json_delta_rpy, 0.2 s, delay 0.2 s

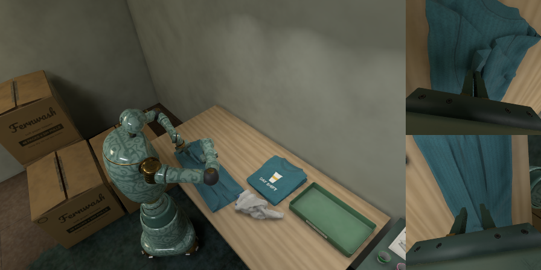R 436 -174 140, -1 1 -100, -100 6 1, 30. L 393 107 53, 27 -1 -96, 96 -6 27, 5. Base. Camera -13 -1184 1428, 30 68 -67, 85 -51 -14

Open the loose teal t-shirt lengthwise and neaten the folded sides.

{"left": {"position": {"x": -4.9, "y": 0.5, "z": -6.7}, "rotation": {"roll": -0.6, "pitch": -3.2, "yaw": 0.1}, "grip": 0.05}}
